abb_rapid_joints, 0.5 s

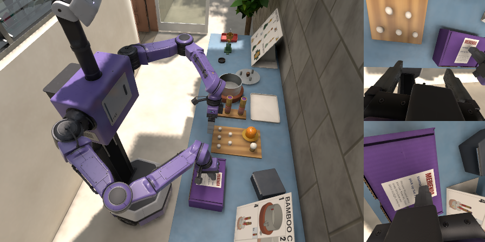R joints 69 32 99 90 -97 -89 -12, 590 -103 107, 34 4 -94, 93 12 34, 0. L joints 91 43 86 98 -57 -88 86, 526 113 202, 3 -26 -97, 11 -96 26, 94. Torso joints 823. Base. Camera 625 -560 1042, -22 60 -77, 95 30 -4
T_ROB_R: MoveAbsJ [68.8,32.2,98.8,90.0,-97.2,-89.0,-11.6], vmax, fine, tool0;
T_ROB_R: g_MoveTo 0.0;
T_ROB_L: MoveAbsJ [91.3,43.0,86.1,97.6,-56.5,-87.6,85.8], vmax, fine, tool0;
T_ROB_L: g_MoveTo 93.7;
Set_torso [822.9];
Set_base [0.0,0.0,0.0];

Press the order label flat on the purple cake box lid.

T_ROB_R: MoveAbsJ [67.8,29.5,98.7,84.4,-98.9,-86.1,-14.9], vmax, fine, tool0;
T_ROB_L: MoveAbsJ [91.2,42.9,86.1,97.4,-56.4,-87.6,85.7], vmax, fine, tool0;
T_ROB_L: g_MoveTo 94.0;
